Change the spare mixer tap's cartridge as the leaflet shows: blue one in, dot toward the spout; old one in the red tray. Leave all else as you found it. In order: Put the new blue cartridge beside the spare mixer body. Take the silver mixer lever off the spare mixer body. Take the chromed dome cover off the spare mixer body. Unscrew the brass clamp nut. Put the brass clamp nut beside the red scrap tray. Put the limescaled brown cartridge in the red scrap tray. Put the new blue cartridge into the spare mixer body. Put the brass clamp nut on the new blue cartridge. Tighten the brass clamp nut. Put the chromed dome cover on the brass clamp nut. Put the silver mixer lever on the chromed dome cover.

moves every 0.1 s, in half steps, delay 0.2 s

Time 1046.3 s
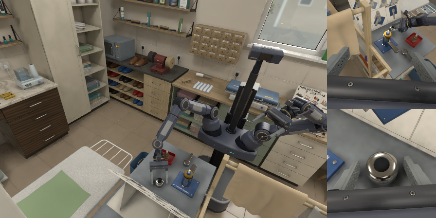C536 R516749400511561422401500486069e544667500 L640646422420553470465500594110e754651455

R500498500500500500490
R502498501500500500490
R501486502500500500490
R501466502
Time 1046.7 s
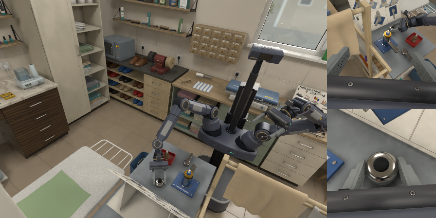C536 R516749400512561422401500486055e544667500 L640646422420553470465500594110e754651455

R501438502
R506414502
R518396501
R534398504
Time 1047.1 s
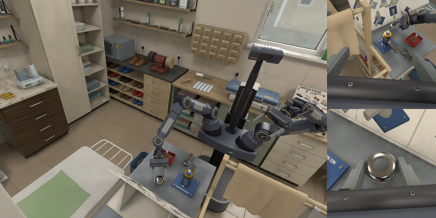C536 R516740401511561422401500486055e546663501 L640646422420553470465500594110e754651455

R553404503
R572420505
R591434504
R601450505
